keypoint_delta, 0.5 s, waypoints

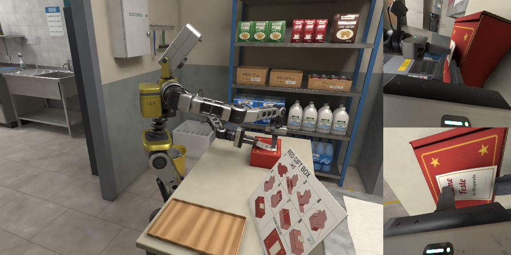R 463 605 1254, 0 100 0, -95 0 31, 0. L 368 592 1284, 94 13 -32, -13 99 4, 15. Base. Camera 700, 0 36 93, 100 0 0

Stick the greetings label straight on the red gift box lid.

R468493511503501499495501502 L462496514500500499500500499 B500500500
